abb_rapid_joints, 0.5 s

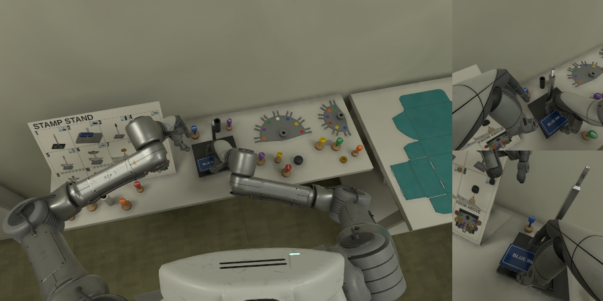R joints 25 30 -57 109 7 -63 77, 569 -38 62, 0 34 -94, 100 2 1, 30, tips 13 19 134, 17 81 136, 7 48 68, -11 47 60. L joints 50 42 -60 116 46 -68 78, 597 30 206, -23 -35 -91, -97 19 17, 23, tips 14 -23 134, 17 -78 135, 6 -47 80, -11 -44 71. Torso joints 812. Base. Camera 81 28 1144, 43 -11 -90, -25 -97 0
T_ROB_R: MoveAbsJ [24.7,29.9,-57.2,108.9,7.5,-63.4,77.4], vmax, fine, tool0;
T_ROB_R: g_MoveTo 30.0;
T_ROB_R: Set_thumb [13.3,18.5,134.0];
T_ROB_R: Set_index [16.6,81.1,135.6];
T_ROB_R: Set_middle [6.7,48.3,67.5];
T_ROB_R: Set_ring [-10.9,46.8,60.2];
T_ROB_L: MoveAbsJ [50.2,42.4,-59.9,116.4,46.1,-67.8,77.6], vmax, fine, tool0;
T_ROB_L: g_MoveTo 23.0;
T_ROB_L: Set_thumb [14.1,-23.5,133.9];
T_ROB_L: Set_index [16.7,-78.5,135.3];
T_ROB_L: Set_middle [6.5,-47.0,79.8];
T_ROB_L: Set_ring [-11.0,-43.6,71.3];
Set_torso [812.4];
Set_base [0.0,0.0,0.0];

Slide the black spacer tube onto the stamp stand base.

T_ROB_R: MoveAbsJ [23.4,33.2,-55.5,108.5,9.3,-60.0,76.3], vmax, fine, tool0;
T_ROB_R: g_MoveTo 15.0;
T_ROB_R: Set_thumb [14.3,36.8,131.0];
T_ROB_R: Set_index [18.3,63.6,132.4];
T_ROB_R: Set_middle [6.6,48.2,67.9];
T_ROB_R: Set_ring [-10.9,46.6,60.2];
T_ROB_L: MoveAbsJ [42.2,26.2,-57.1,89.7,30.9,-43.4,78.8], vmax, fine, tool0;
T_ROB_L: g_MoveTo 23.4;
T_ROB_L: Set_thumb [13.9,-23.2,134.0];
T_ROB_L: Set_index [16.6,-79.0,135.3];
T_ROB_L: Set_middle [6.6,-47.0,79.3];
T_ROB_L: Set_ring [-10.7,-43.7,71.6];
Set_base [0.0,0.1,0.0];
